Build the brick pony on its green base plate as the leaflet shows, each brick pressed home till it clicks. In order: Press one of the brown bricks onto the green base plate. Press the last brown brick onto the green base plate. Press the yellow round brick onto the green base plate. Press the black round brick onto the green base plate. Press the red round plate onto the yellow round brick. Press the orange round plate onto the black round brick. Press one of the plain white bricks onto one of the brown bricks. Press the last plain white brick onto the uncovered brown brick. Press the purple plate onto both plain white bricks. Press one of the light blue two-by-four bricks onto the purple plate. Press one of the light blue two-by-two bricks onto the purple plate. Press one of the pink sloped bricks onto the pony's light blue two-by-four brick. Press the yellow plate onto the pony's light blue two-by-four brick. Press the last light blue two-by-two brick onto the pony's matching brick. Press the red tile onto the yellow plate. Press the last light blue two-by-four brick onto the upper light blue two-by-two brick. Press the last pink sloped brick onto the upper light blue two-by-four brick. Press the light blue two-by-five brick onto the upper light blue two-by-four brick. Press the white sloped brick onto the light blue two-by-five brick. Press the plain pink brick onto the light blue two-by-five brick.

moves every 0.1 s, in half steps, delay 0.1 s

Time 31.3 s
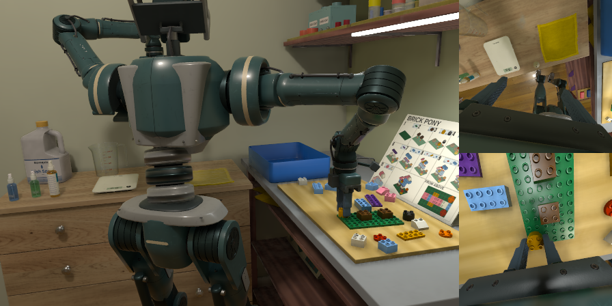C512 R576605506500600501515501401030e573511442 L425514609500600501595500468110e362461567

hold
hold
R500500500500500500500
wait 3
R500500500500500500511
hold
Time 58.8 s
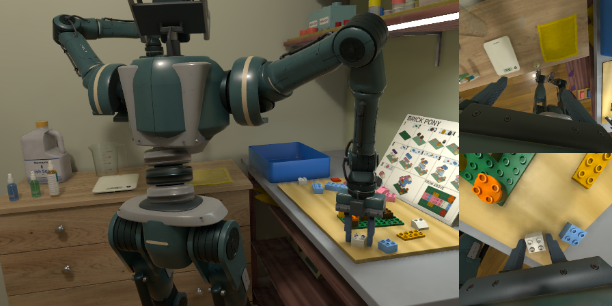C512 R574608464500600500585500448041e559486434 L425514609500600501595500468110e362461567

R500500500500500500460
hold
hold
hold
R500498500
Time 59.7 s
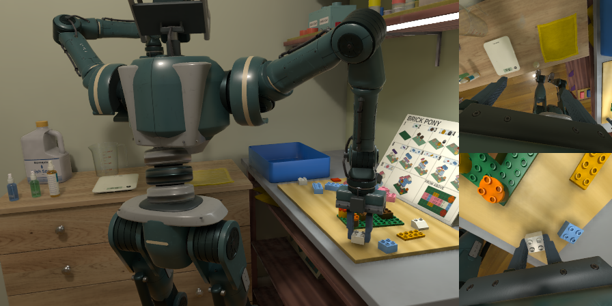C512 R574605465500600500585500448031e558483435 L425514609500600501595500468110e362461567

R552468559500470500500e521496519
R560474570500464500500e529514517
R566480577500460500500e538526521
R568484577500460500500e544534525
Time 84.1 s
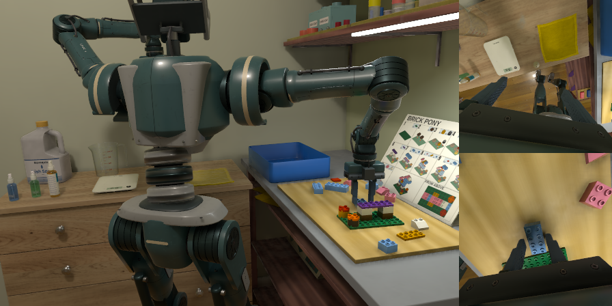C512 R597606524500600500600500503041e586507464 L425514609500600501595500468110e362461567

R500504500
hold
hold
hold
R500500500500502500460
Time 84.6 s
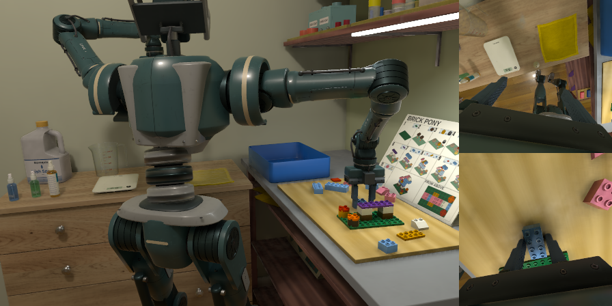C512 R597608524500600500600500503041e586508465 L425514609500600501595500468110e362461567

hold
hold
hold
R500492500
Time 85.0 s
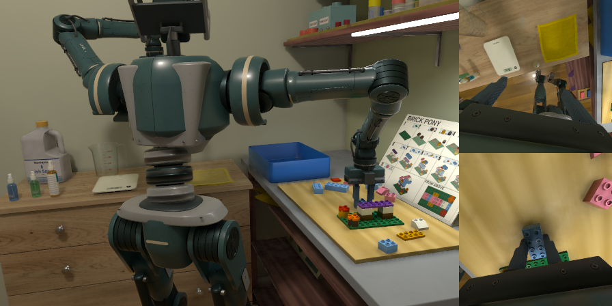C512 R597608524500600500600500502031e586508465 L425514609500600501595500468110e362461567

R500478500
R502464499500510500500
R501456497500532500500e490484476
R501454493500552500500
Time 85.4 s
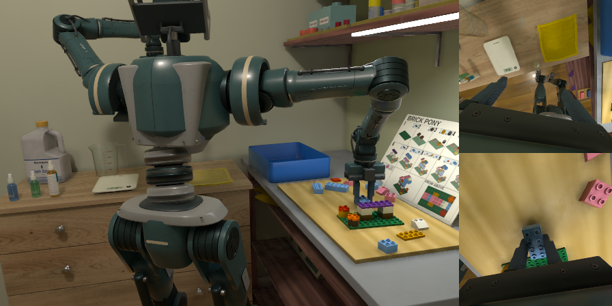C512 R597602524500600500600500496031e585505462 L425514609500600501595500468110e362460567

R503452487499564498500
R503456476499570498500
R505460466500574500500
R508468458500574500500
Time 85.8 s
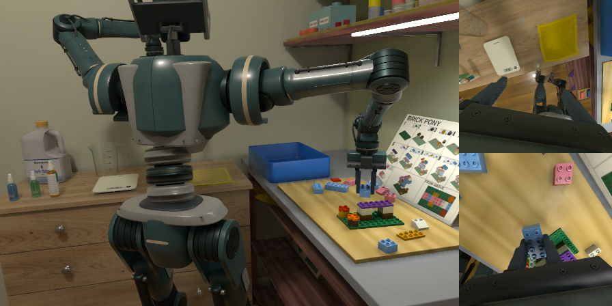C512 R597594521500600500590500457031e583501458 L425514609500600501595500468110e362460567

R508478453500572500500
R508488449500572500500
R509494446500572500500
R508498449499568498500
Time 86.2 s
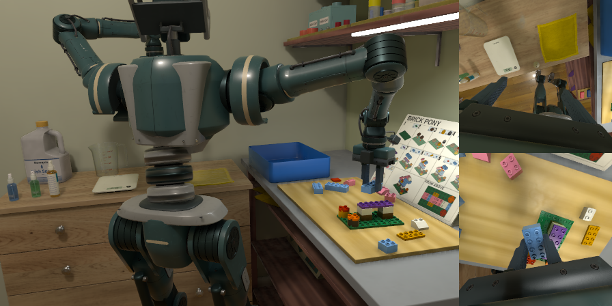C512 R599589511500600500556500417031e578494451 L425514609500600501595500468110e362460567

R506504454497562499500e482486482
R505512466498546501500
R504518482500526500500
R501520493500510500500
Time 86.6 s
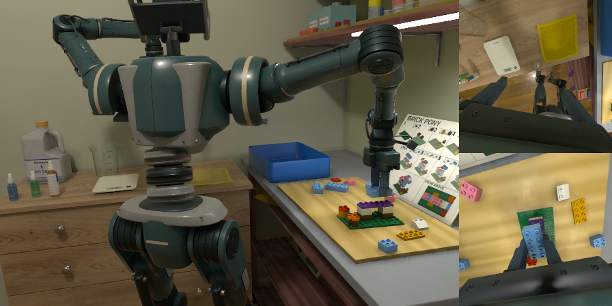C512 R601590501500600500513500401031e574490448 L425514609500600501595500468110e362461567

R500514500
R500506500
hold
hold
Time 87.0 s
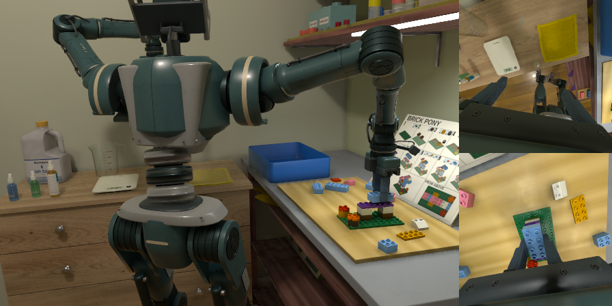C512 R601593501500600500511500401031e575491448 L425514609500600501595500468110e362461567

R502506499
R502512499
R502514499
R500510500
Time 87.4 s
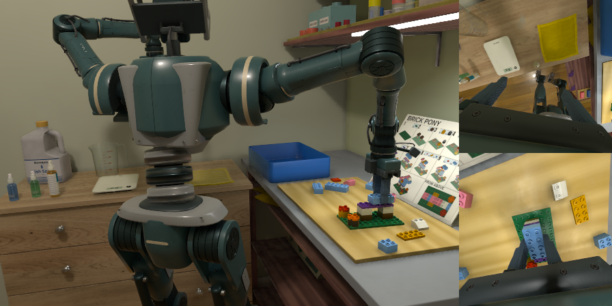C512 R601594501500600500511500401031e575491449 L425514609500600501595500468110e362461567

hold
hold
R500508500
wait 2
R500522500
R500534500502500499500
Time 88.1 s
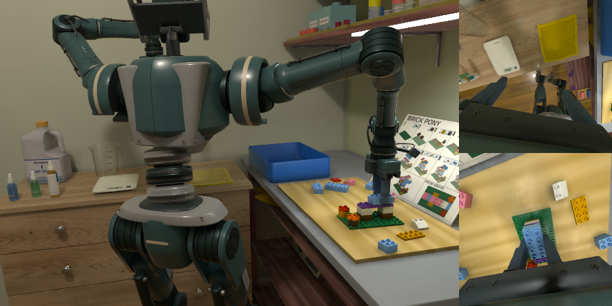C512 R601594501500600500511500401031e575492449 L425514609500600501595500468110e362461567

R500536500
R500536500
R500522500
R500508500
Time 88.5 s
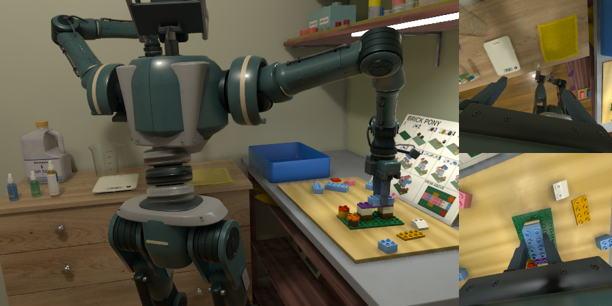C512 R601595501500600501511501401031e576492449 L424514609501600501595500468110e362461567

R500504500
hold
hold
hold
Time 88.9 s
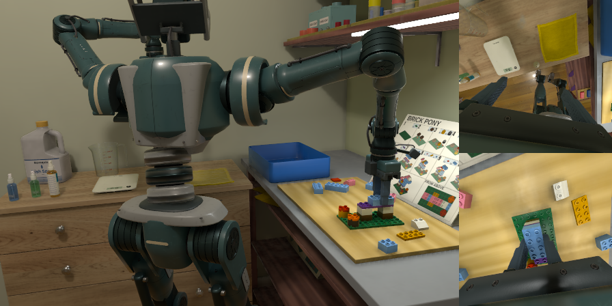C512 R601595501500600501511501401031e575492449 L425514609500600501595500468110e362461567

R500504500500500500510
hold
hold
hold
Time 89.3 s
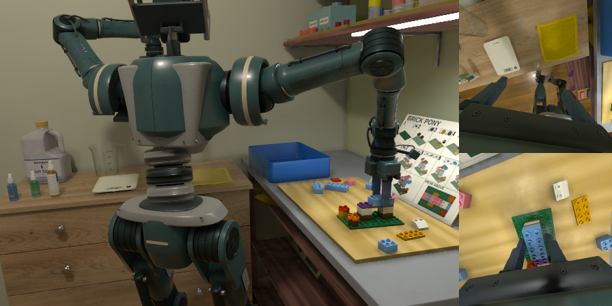C512 R601596501500600501511501401041e576492449 L425514609500600501595500468110e362461567

R500496500
R500484500
R498468496
R495452480500498500500
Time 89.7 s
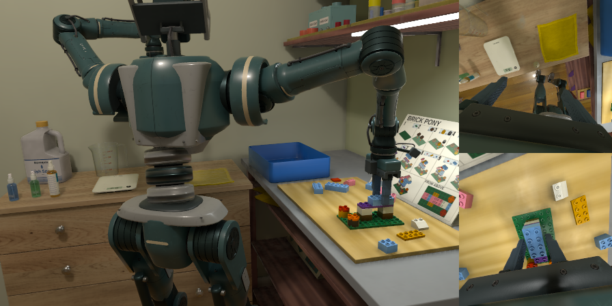C512 R601593501500600501511501401041e575491449 L425514609500600501595500468110e362461567

R489446461500494500500e456468462
R479464432501490502500e443466455
R471490407501488502500e440468456
R468512397500486500500e443472464
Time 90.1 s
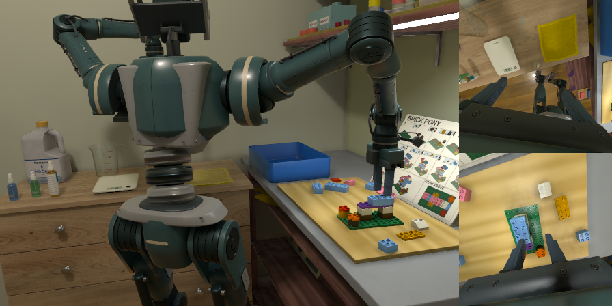C512 R598585490500600501516501401041e567485442 L425514609500600501595500468110e362461567

R468524397498486501500e450480467
R470532396498486501500e453488470
R471536403500488500500e460498473
R474542414500488500500e473506478
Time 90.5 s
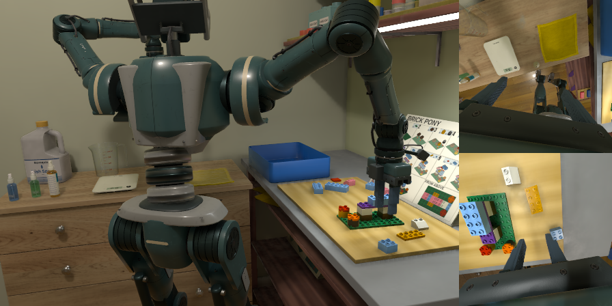C512 R591590468500600501526501403041e555480434 L425514609500600501595500468110e362461567

R479544432498490501500e487514484
R487540457498494501500e504516494
R495534480e512514501
R500522496499498498500
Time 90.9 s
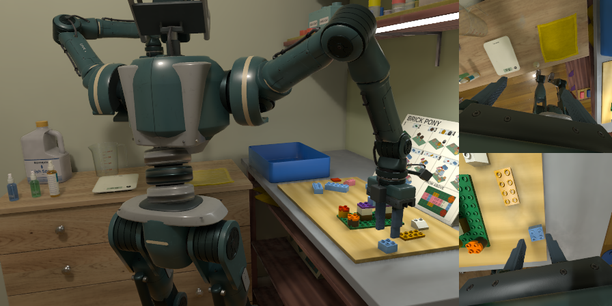C512 R588599456500600500532500405041e552483431 L425514609500600501595500468110e362461567

R501510502
R500502500500500500500
hold
hold
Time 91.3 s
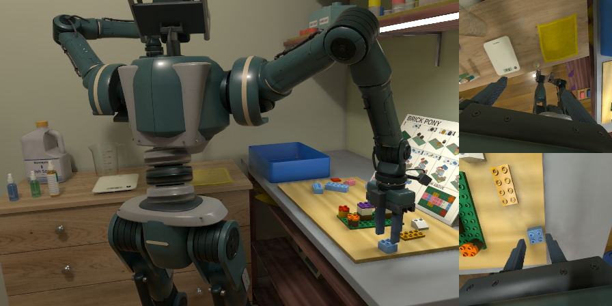C512 R588601456500600500532500405041e554484431 L425514609500600501595500468110e362461567

hold
R502524499
R502544499
R503538501
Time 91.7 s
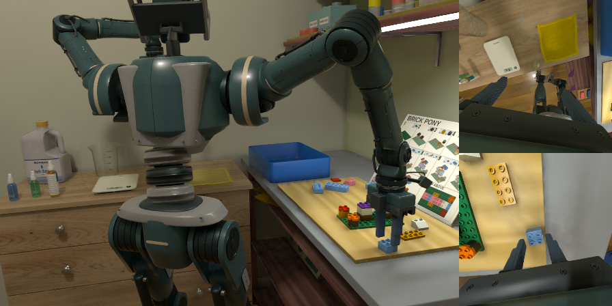C512 R588604456500600500532500405041e555485432 L425514609500600501595500468110e362461567

R503516501
R500504500
hold
hold
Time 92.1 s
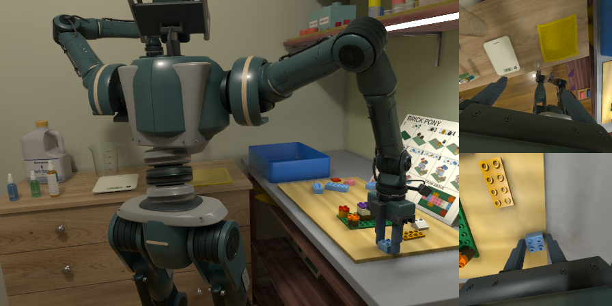C512 R588608456500600500532500405041e558488433 L425514609500600501595500468110e362461567

R500500500500500500460
hold
hold
hold
R500498500
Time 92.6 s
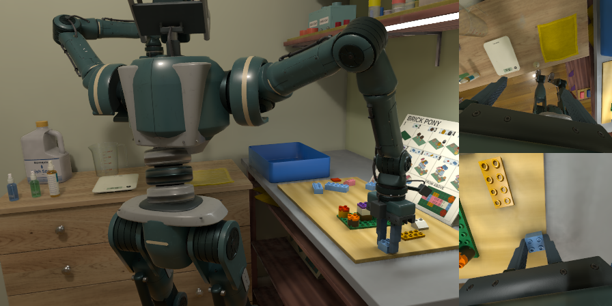C512 R588608456500600500532500405031e558488433 L425514609500600501595500468110e362461567

R500484500
R500468504500502500500
R499456525500504500500e480476497
R501450547500508500500e487476502
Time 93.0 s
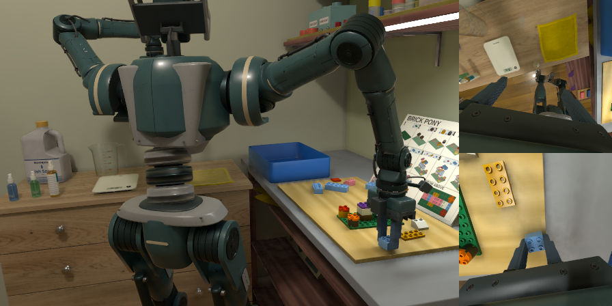C512 R588605456500600500532500405031e557486432 L425514609500600501595500468110e362461567

R501448569500510500500e498478510
R500448585500512500500e511484517
R501452596500512500500e519490520
R501458598500512500500e526500520
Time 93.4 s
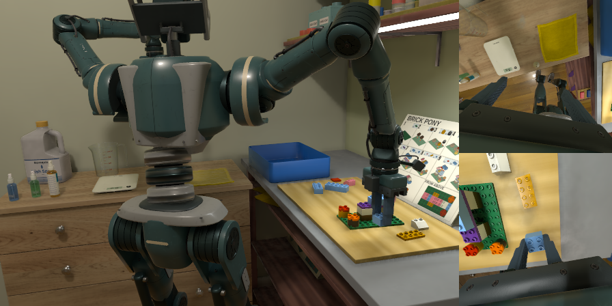C512 R588594469500600500525500403031e556481434 L425514609500600501595500468110e362461567

R501466598500514500500
R501474598500514500500
R500496585501512502500
R501520569502510499500
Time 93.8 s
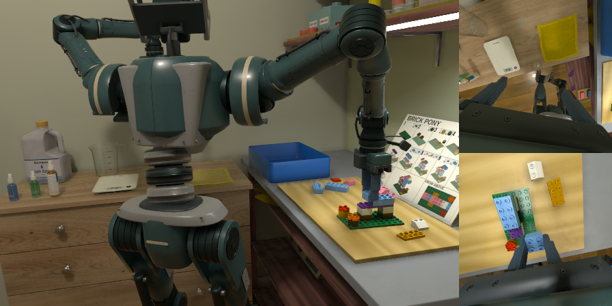C512 R588586490500600499516499401031e563482439 L425514609500600501595500468110e362461567

R500532540502506499500
R499532516
R501522502
R501510497
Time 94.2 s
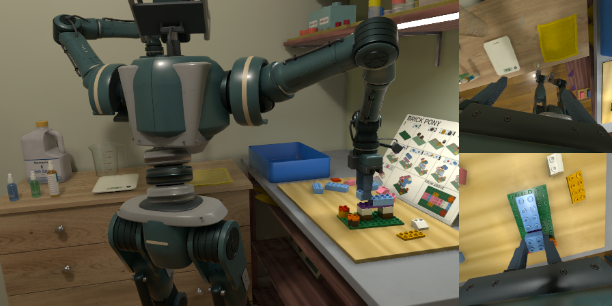C512 R588591500500600500511500401031e571487445 L425514609500600501595500468110e362461567

hold
R500500500
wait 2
R504504500
R506506499
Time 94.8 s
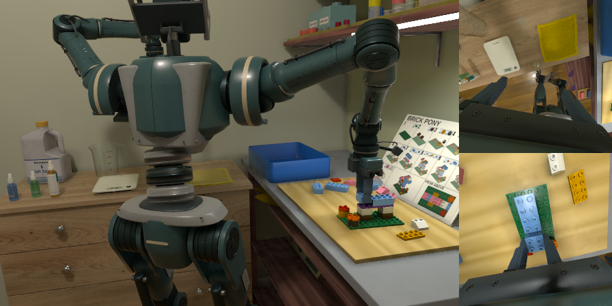C512 R588592499500600500511500401031e571488446 L425514609500600501595500468110e362461567

R505506497
R502504499
R500506500
R500506500
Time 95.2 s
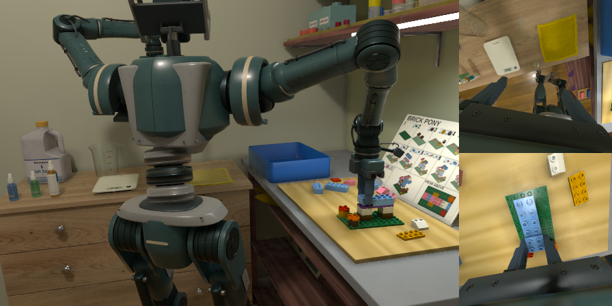C512 R589593499500600500511500401031e572488446 L425514609500600501595500468110e362461567

R500506500
hold
hold
hold
R500510500
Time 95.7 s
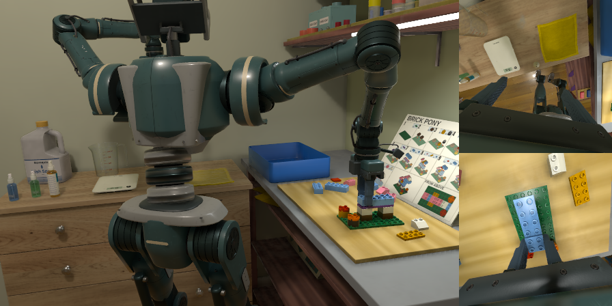C512 R589594499500600500511500401031e572489446 L425514609500600501595500468110e362461567

R500518500
R500520500
hold
R500510500
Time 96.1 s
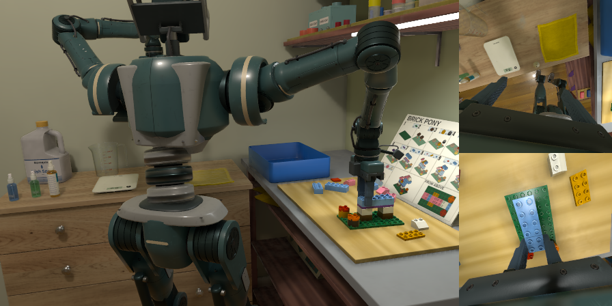C512 R589595499500600500511500401031e573489447 L425514609500600501595500468110e362461567

R500502500
R500500500
hold
hold
R500498500500500500510
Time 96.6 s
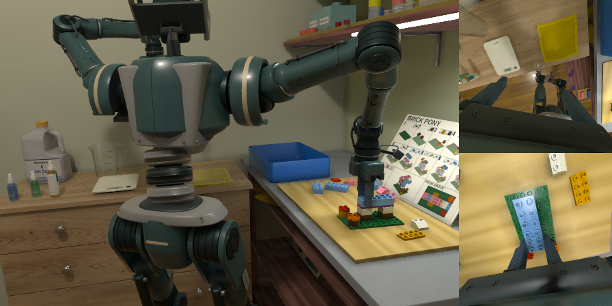C512 R589595499500600500511500401031e573489447 L425514609500600501595500468110e362461567

hold
hold
hold
R500498500
R500484500e492500488
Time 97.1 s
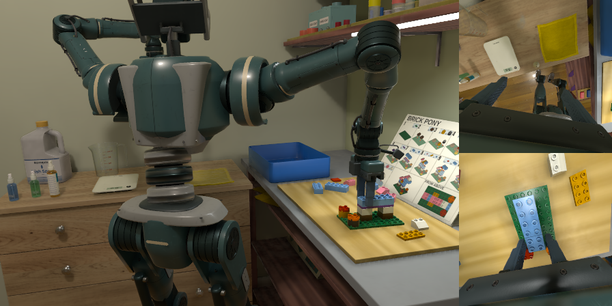C512 R589595499500600500511500401041e573489447 L425514609500600501595500468110e362461567

R500468504500496500500
R505458524500482500500
R511458548500464500500
R517472579500446500500
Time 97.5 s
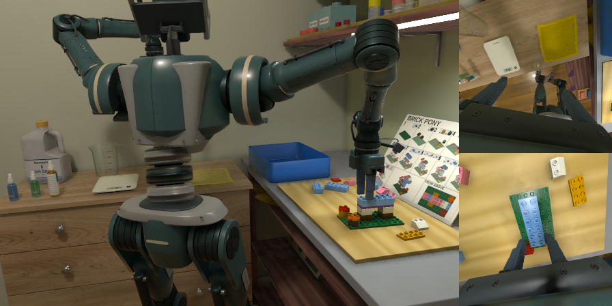C512 R590589501500600500516500401041e571488445 L425514609500600501595500468110e362460567

R520490597500436500500
R520506606498434501500
R521512608500432500500
R521514608500432500500
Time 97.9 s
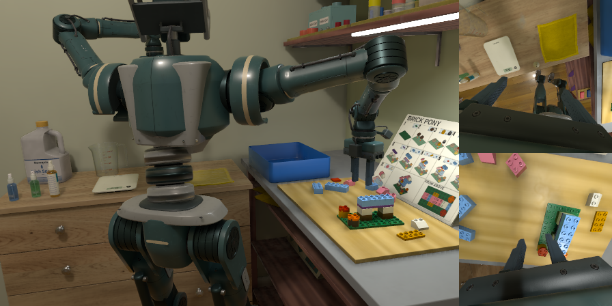C512 R593586520500600500556500417041e580497454 L425514609500600501595500468110e362460567

R523514607500434500500
R523514607501434502500
R523514607502432499500
R520516606502432499500
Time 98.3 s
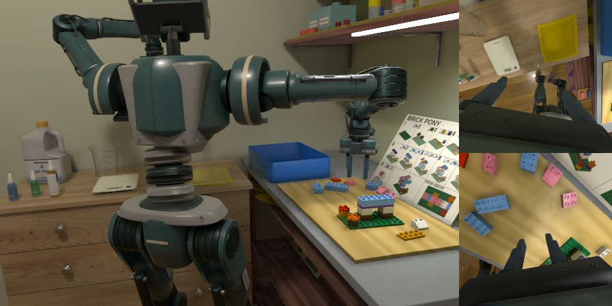C512 R598588543499600499588500453041e589513471 L425514609500600501595500468110e362460567

R520516606502432499500
R522518605500432500500
R522520605500434500500e491540606
R520526593502440499500
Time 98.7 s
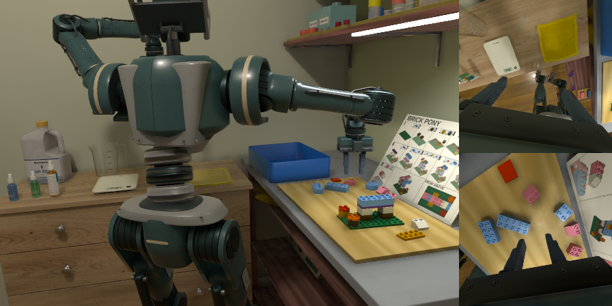C512 R602592565499600500600501501041e590527492 L425514609500600501595500468110e362460567

R517530577502448499500
R512532546501466497500
R505530520501482497500
R502522504
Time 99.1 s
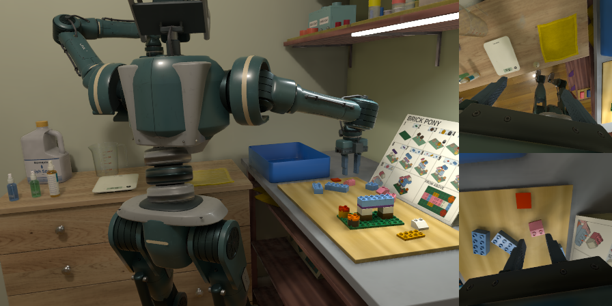C512 R605598581499600499593501536041e586532509 L425514609500600501595500468110e362461567

R500512500
hold
hold
hold
